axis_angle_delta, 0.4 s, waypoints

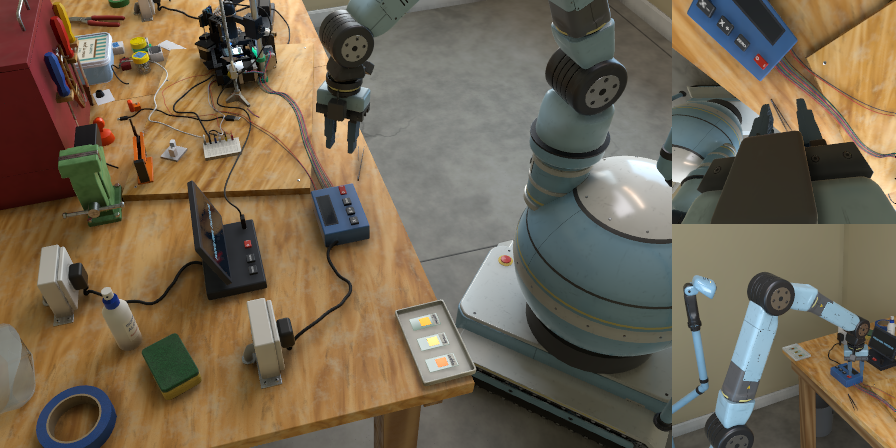R 517 481 109, 3 11 -99, 98 19 5, 36. Camera -33 1338 904, 39 -58 -71, -85 -52 -4

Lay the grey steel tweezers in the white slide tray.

position: 0.2 -5.9 -2.7; rotation: -0.35 0.06 0.93 15.6; gripper: 4.0
